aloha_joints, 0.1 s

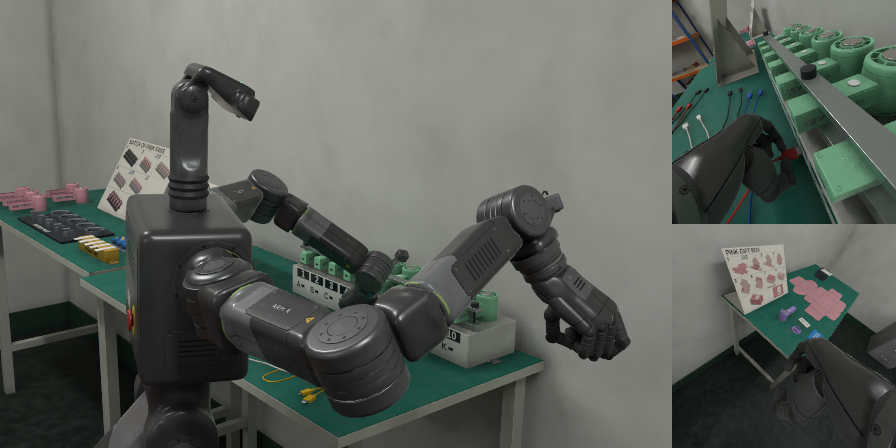R joints 106 77 -80 105 -108 92 -100, 471 -432 323, 15 25 -96, 65 -76 -10, 14, tips 17 27 106, 17 67 108, 6 44 75, -10 40 66, -22 39 60. L joints 92 53 -122 84 -125 83 -17, 502 501 28, 34 17 -93, 38 -92 -3, 4, tips 18 -33 107, 19 -59 109, 6 -45 65, -10 -42 58, -22 -41 53. Torso joints 294. Base. Camera -175 -1370 776, 29 92 -25, 95 -30 1
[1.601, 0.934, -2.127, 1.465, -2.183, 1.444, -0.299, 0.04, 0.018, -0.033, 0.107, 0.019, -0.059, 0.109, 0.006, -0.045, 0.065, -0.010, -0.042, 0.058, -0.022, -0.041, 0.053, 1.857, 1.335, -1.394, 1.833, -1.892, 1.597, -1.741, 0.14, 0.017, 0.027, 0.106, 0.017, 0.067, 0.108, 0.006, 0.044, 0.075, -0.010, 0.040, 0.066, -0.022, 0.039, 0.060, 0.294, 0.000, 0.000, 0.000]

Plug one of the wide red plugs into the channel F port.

[1.600, 0.930, -2.126, 1.453, -2.181, 1.440, -0.306, 0.00, 0.019, -0.040, 0.103, 0.020, -0.050, 0.105, 0.006, -0.045, 0.064, -0.010, -0.043, 0.056, -0.022, -0.042, 0.052, 1.857, 1.335, -1.394, 1.832, -1.892, 1.597, -1.741, 0.15, 0.017, 0.026, 0.107, 0.017, 0.068, 0.108, 0.006, 0.043, 0.074, -0.010, 0.041, 0.066, -0.021, 0.039, 0.060, 0.294, 0.000, 0.000, 0.000]
